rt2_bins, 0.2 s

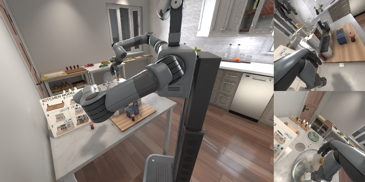R 509 -250 1201, 1 -1 -100, 78 -63 1, 61, tips 16 8 124, 27 85 125, 6 86 124, -13 40 66. L 553 50 1002, 0 -1 -100, 7 100 -1, 43, tips 17 -17 123, 26 -76 125, 6 -76 125, -13 -40 66. Base. Camera 114 673 1524, 19 -87 -45, -98 -19 -5

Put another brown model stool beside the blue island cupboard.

0 128 128 128 128 128 128 92 128 128 128 128 128 128 128 128 128 128 128 128 161 141 124 128 127 151 140 128 128 128 128 128 128 128 128 128 128 128 128 128 128 128
